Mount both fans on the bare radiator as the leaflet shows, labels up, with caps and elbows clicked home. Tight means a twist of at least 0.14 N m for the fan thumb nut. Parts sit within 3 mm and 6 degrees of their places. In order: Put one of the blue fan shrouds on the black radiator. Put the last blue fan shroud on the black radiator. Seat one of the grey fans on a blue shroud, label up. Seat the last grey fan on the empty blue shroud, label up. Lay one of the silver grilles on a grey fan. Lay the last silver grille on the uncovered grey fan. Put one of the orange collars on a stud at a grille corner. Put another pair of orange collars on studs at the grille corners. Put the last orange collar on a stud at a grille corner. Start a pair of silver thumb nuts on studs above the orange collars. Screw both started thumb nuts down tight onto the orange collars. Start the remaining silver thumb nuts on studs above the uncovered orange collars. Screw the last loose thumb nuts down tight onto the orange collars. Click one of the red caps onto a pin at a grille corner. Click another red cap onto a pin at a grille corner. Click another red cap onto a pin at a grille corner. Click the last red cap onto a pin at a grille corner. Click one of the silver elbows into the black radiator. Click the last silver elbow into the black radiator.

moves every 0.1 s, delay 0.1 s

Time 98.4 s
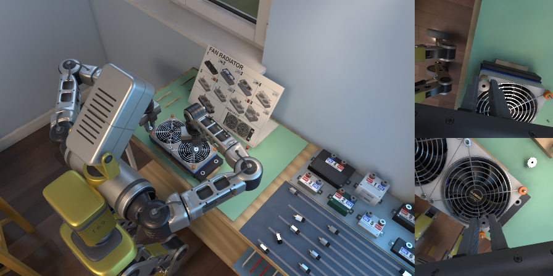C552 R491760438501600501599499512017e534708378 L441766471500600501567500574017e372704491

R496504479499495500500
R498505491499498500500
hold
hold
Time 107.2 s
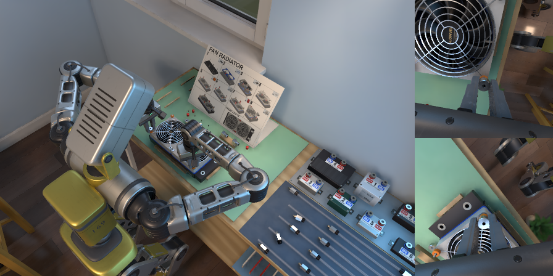C552 R489767425500600500403500477018e537710371 L441767471500600499420499440018e372706491

R500500500500562500500 L500500500500561500500
R500500500500562500500 L500500500500561500500
R500500500500561500500e500498500 L500500500500561500500
R500500500500561500500 L500500500500561500500e499498500
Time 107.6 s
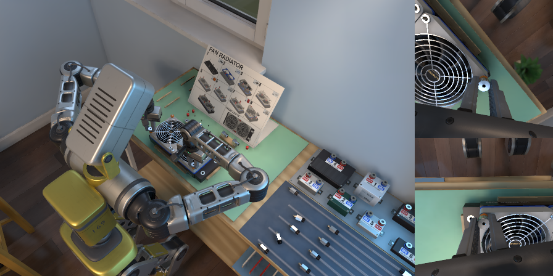C552 R489767425500600500421500562018e537710371 L441767471499600500403499524018e372707491

R500500500500561500500 L500500500500561500500
R500500500500561500500 L500500500500561500500
R500500500500561500500 L500500500500561500500
R500500500500553500510e500497500 L500500500500553500510
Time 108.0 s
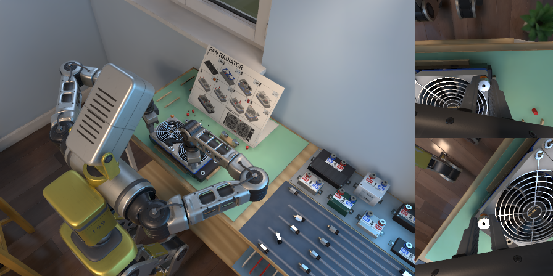C552 R489767425500600500498500600018e537710371 L441767471500600500457499590018e372707491

R500500500500512500509 L500500500500512500509
R500500500500467500500 L500500500500467500500e500497500
R500500500500444500500 L500500500500444500500
R500500500500439500500 L500500500500440500500
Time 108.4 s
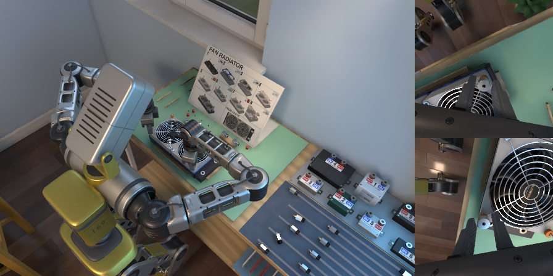C552 R489767425500600500518500598027e537709371 L441767471500600500477499597027e372707491

R500500500500439500500 L500500500500439500500
R500500500500439500500e500499500 L500500500500439500500e499497500
R500500500500439500500 L500500500500439500500
R500500500500439500500 L500500500500439500500
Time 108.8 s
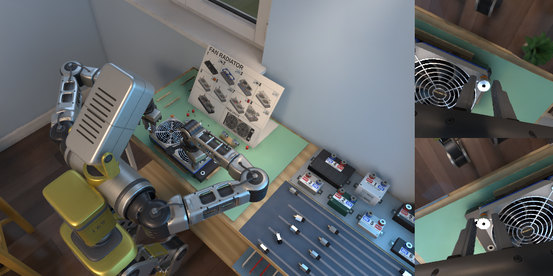C552 R489767425500600500435500576027e537710371 L441767471499600500410499544027e372707491

R500500500499439500500 L500500500500439500500
R500500500500439500500e500499500 L500500500500439499500e499497499
R500500500500439500500 L500500500500439499500
R500500500500439500500 L500500500500439500500
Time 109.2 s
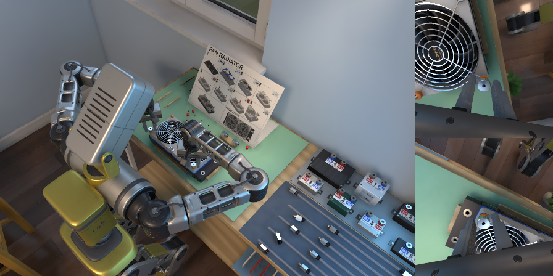C552 R489767425500600500400500498027e537710371 L441767471500600500409500458027e372706491

R500500500500439500500 L500500500500439500500
R500500500500439500500e500499500 L500500500500439500500e499499500
R500500500500439500500 L500500500500439500500
R500500500500439500500 L500500500500439500500
